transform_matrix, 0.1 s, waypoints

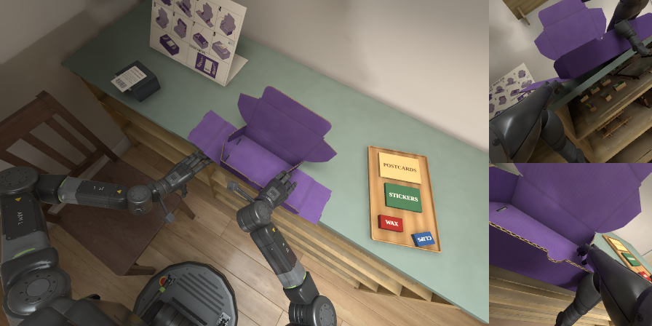R 594 -36 806, 20 8 -98, 96 -22 18, 96, tips 15 -37 107, 21 131 107, 5 129 109, -11 113 118, -31 125 83. L 501 204 786, 47 -18 -86, -85 14 -50, 96, tips 15 36 106, 21 -130 107, 2 -128 109, -13 -131 105, -31 -125 83. Base. Camera 319 -62 1602, 37 18 -91, 54 -84 5
right matrix: 0.199 0.959 0.199 0.594 0.972 -0.219 0.083 -0.036 0.123 0.177 -0.976 0.806; gripper: 0.096; thumb: 0.015 -0.037 0.107; index: 0.021 0.131 0.107; middle: 0.005 0.129 0.109; ring: -0.011 0.113 0.118; little: -0.031 0.125 0.083
left matrix: -0.216 -0.853 0.474 0.501 -0.972 0.145 -0.183 0.204 0.087 -0.501 -0.861 0.786; gripper: 0.096; thumb: 0.015 0.036 0.106; index: 0.021 -0.130 0.107; middle: 0.002 -0.128 0.109; ring: -0.013 -0.131 0.105; little: -0.031 -0.125 0.083
base: 0.000 0.000 0.000

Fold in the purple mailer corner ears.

right matrix: 0.199 0.967 0.159 0.592 0.972 -0.216 0.093 -0.036 0.124 0.136 -0.983 0.795; gripper: 0.095; thumb: 0.016 -0.036 0.106; index: 0.019 0.129 0.108; middle: 0.010 0.127 0.111; ring: -0.016 0.097 0.123
left matrix: -0.286 -0.873 0.396 0.500 -0.950 0.203 -0.239 0.198 0.128 -0.444 -0.887 0.799; middle: 0.006 -0.135 0.105; ring: -0.012 -0.130 0.104
base: 0.000 0.000 -0.001
